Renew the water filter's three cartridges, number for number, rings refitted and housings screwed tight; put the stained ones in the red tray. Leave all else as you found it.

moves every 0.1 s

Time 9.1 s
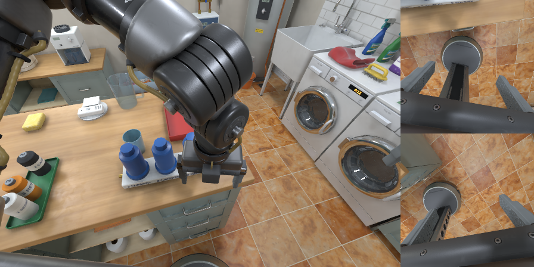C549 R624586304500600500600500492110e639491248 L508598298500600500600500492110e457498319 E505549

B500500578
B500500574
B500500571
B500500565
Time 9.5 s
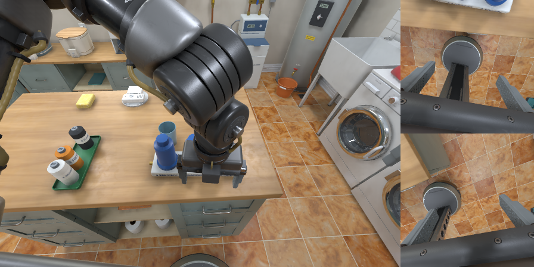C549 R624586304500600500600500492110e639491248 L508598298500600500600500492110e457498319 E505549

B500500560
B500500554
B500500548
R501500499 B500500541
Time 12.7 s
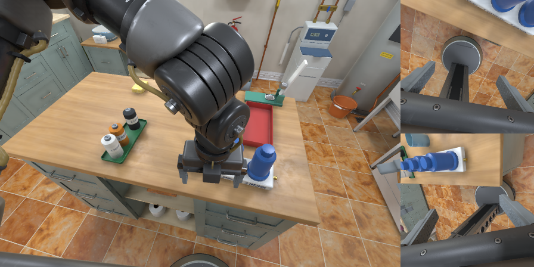C548 R610593299440578518578562493110e659527222 L508598299500600500600500492110e457498319 E505549

R457500511507490522500e511553511
R453498512507489521500e509552517
R452496513507488520500e505548524
R452495513505487517500e502544532
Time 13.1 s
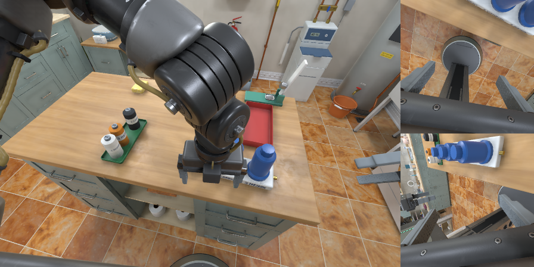C548 R593593303419557514558581509110e662546228 L508597298500600500600500492110e457498319 E505549

R453496513503487513500e500537540
R454497513501488508500e496529545
R456499512499489504500e493522547
R458500511498489500500e491515552
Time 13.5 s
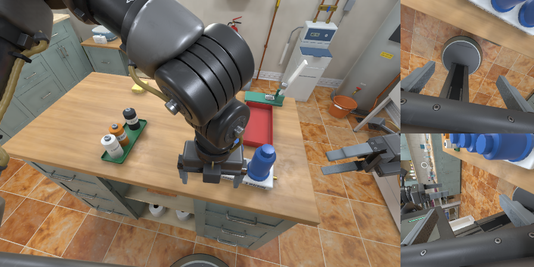C549 R576592308411545501545587519110e661559245 L508598298500600500600500492110e457498319 E505549

R461501511497490496500e488506553
R464501510498490492500e486496555
R467501508498490489500e483487554
R470501507499490487500e480480552
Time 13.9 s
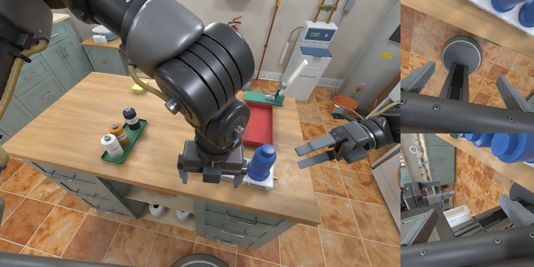C549 R562592311416553487549584523110e656559266 L508598298500600500600500492110e457498319 E505549

R475501506500492485500e480474547
R480501506501492483500e477468545
R485500506502493481500e475464542
R490499507503494480500e474459537
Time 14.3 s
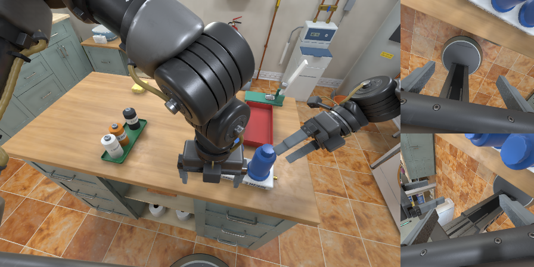C549 R554593314431569479563572530110e647547283 L508598299500600500600500492110e457498319 E505549

R495500508504496479500e474455530
R500498509504497479500e471454526
R505496509505498479500e474454519
R508494510506499480500e473454514
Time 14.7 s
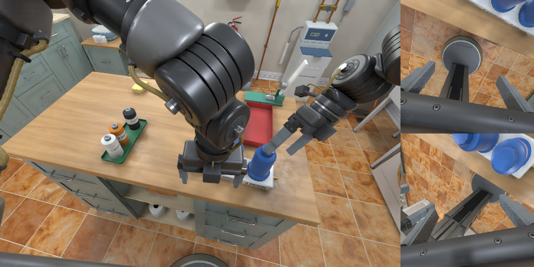C549 R553592317453586480578551536110e637531293 L508598298500600500600500492110e457498319 E505549

R511493510507500480500e474456510
R513492511506500481500e474459507
R514490510506501482500e476461503
R515490510506502484500e478465500
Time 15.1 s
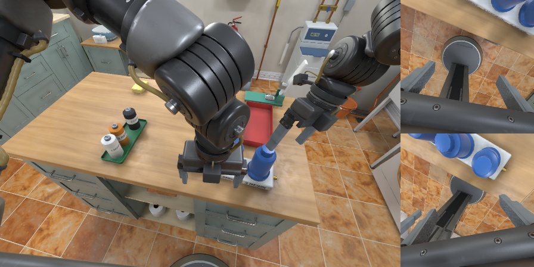C549 R558589321476596488588527539110e627515296 L508598298500600500600500492110e457498319 E505549

R515489509506502486500e480468498
R514489508506502488500e482473497
R512490507505502489500e484476497
R510491506504502491500e486481497
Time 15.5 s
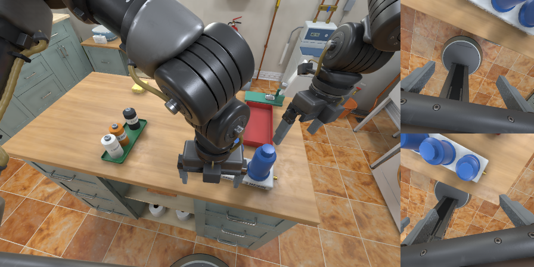C549 R563585325492600496592508538110e620504295 L508598299500600500600500492110e457498319 E505549

R508493505503501493500e489485497
R506494504503501495500
hold
hold
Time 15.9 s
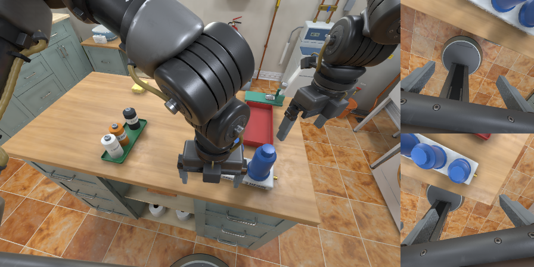C549 R566583326500600500593500536110e617499294 L508597298500600500600500492110e457498319 E505549

hold
L496501504501488500475
R500500500 L492502508502474500500
L486503512503459501500
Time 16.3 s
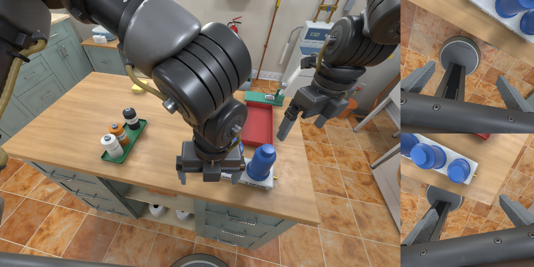C549 R566583326500600500593500536110e617499294 L507598300500600501600500507103e456498319 E505549

L483504514504450501500
L481504515504445502500e493500502
L481504515504443503500e494499501
L481504515504443504500e494501502
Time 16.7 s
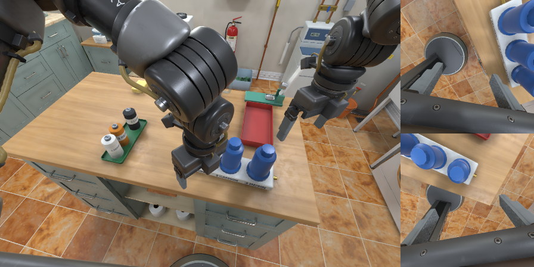C549 R566583326500600500593500536110e617499294 L500600305495600504573500569085e453499320 E505549

L481505515503443504500e492505504
L480504515502443505500
L481504514501443505500
L481504513500443505500
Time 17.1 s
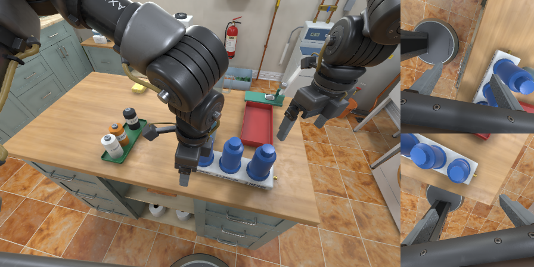C549 R566583326500600500593500536110e617499294 L492601311487599500505501600085e449501323 E505549

R498500500500500499470 L482505512499444504500
R488504504e487495507 L481504513499443505500e475512509
R475508509500499500500e476497515 L482504513498443505500e472513509
R457514516500498500500e462501526 L482504513497443504500e467515508
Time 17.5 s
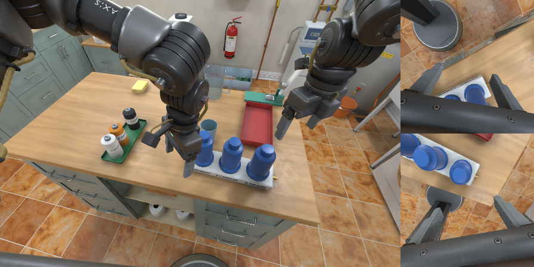C548 R561584328500600500593500537084e612498297 L485603316485598487435500576085e439507326 E505549

R445518522500498500500e451508534 L483505513496443503500e461519508
R437521525500498500500e442511536 L483505513496443502500e456520506
R435521525500498500500e439514533 L485505514496444501500e453521504
R435521524500497500500e437516528 L486504513496443500500e449522500
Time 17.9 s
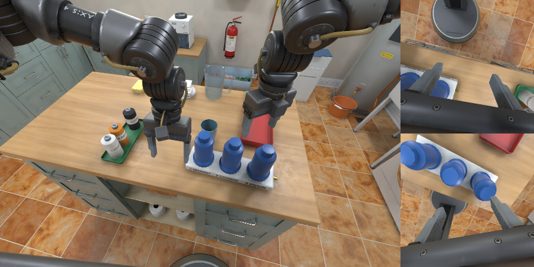C549 R540592336501600499592500539080e592502309 L480605321498597475401500511085e424514328 E505549

R436521523501497500500e436518524 L487504514495443500500e448523496
R437521523e436519518 L486504515495443499500e446524493
R440520523501498501500e438520514 L487504517496443498500e446523489
R451516519e449517508 L486504517497443497500e447523485
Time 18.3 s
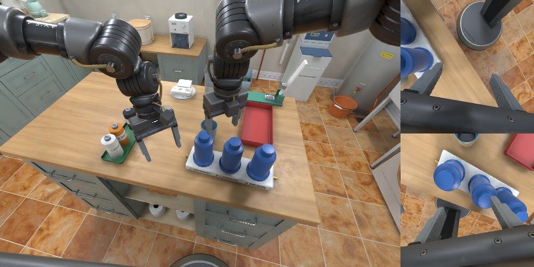C549 R516600345501600499591500542080e567509317 L474606327519595475421500439085e404523326 E505549

R465512514501498500500 L486504518497443496500e450522482
R482506507 L486503518498443496500e454519480
L487503519499443496500e459515480
L486503519500444496500e468513482
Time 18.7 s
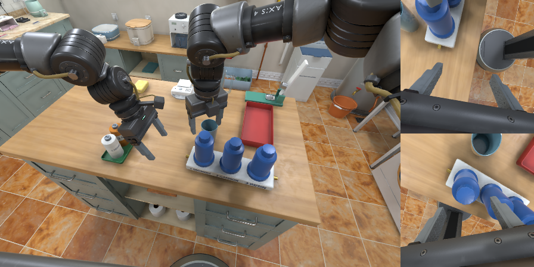C549 R507603349501600500590499544080e557513318 L469608334536593494484500401085e387530319 E505549

R502499500500500501500 L485503520500445495500e475510484
L486503517500453496500
L488503513501465497500
L494501507501481499500
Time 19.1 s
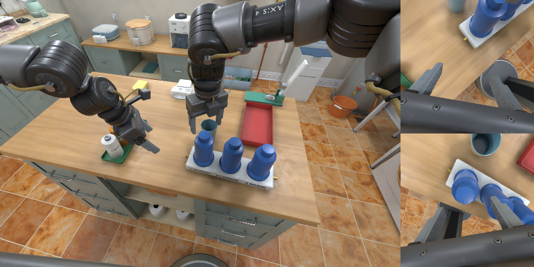C549 R507603349500600500590500544080e557513318 L463609340538591518545500410085e379533315 E505549

hold
L501500500500499500500
hold
L500500500
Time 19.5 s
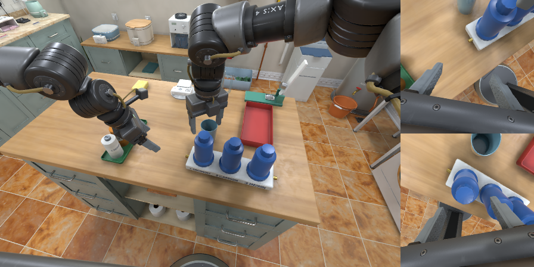C549 R506603349500600500590500544080e557513318 L463609341537591521550500414085e379534315 E505549

R499506500500502500484
R497516501500505500500
R497526502500506500480
R497532502500506500500 L500500500
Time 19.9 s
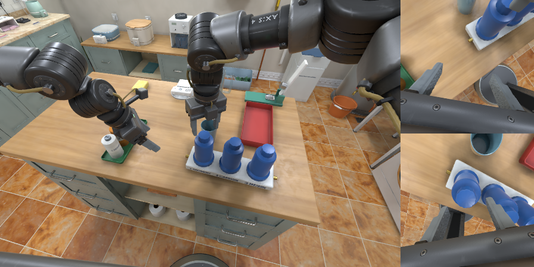C548 R506608349500600500592500539060e556517320 L463609341537591521550500414085e379534315 E505549

R498530501
R499523500
R500513500501500500470
hold
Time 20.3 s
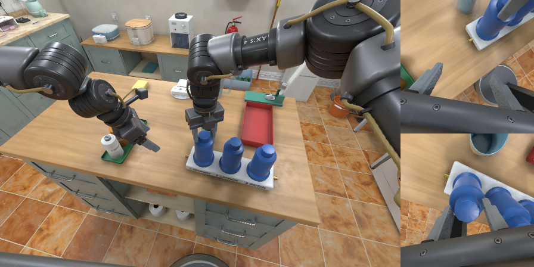C549 R505617349500600500593500536046e555523321 L463609341537591521550500414085e379534314 E505549

hold
hold
R500500500500492500500
R500500500500477500500
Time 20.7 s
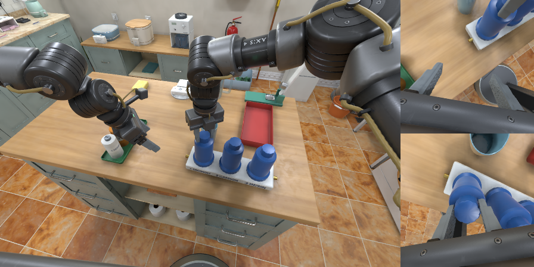C549 R505618349500600500592500538041e555523322 L463609341537591521550500414085e379534314 E505549

R500500500500459500500e495488495
R500500500500444500500
R500500500500436500500
R500500500500433500500
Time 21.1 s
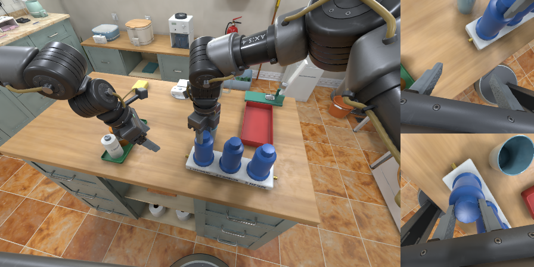C548 R505617350500600500550500586041e553519320 L463609341537591521550500414085e379533315 E505549

R500500500500433500500e497493497
R500500500500433500500e498498499
R500500500500433499500e500502501
R500500499500432499500e501502501
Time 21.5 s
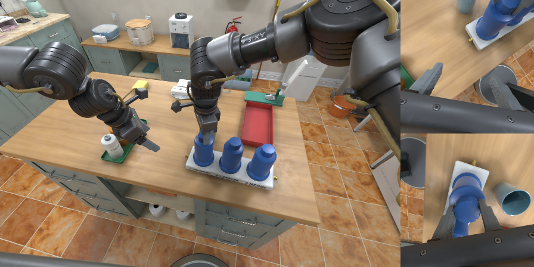C549 R505617349500600500465500594041e552517319 L463609341537591521550500414085e379534314 E505549

R500500499500432499500e500502501
R500500499500432499500e499499499
R500500499500433499500e499499499
R500500499500432499500e499500500
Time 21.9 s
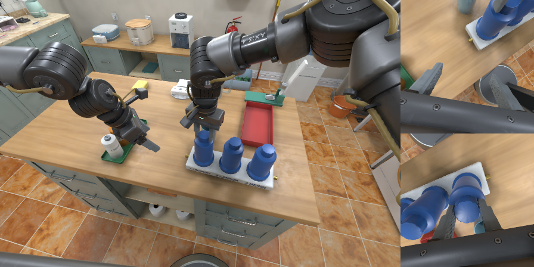C549 R505617349500600500405500531041e553517319 L463609341537591521550500414085e379534314 E505549

R501500499500433499500e498498499
R501500499500433499500e498498499
R501500499500432499500e499499499
R501500499500432499500e499500500
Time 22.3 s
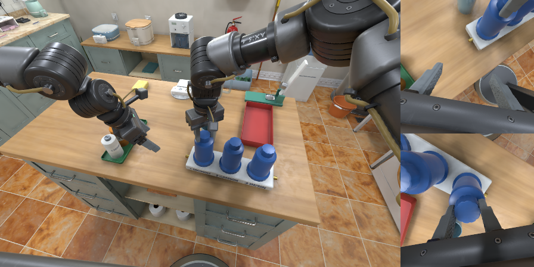C549 R505617349500600500416500446041e553517319 L463609341537591521550500414085e379534314 E505549

R501500499500433499500e498499499
R501500499501433499500e499499499
R501500499501432500500e499498499
R501500499501433500500e499498499
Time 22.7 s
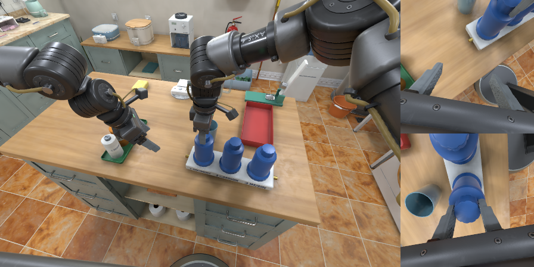C549 R505617349500600500489500401041e552516319 L463609341537591521550500414085e379533314 E505549

R501500500501432500500e499499500
R501500500501432500500e501501501
R501500500501438500500
R501500500501447500500e498496498
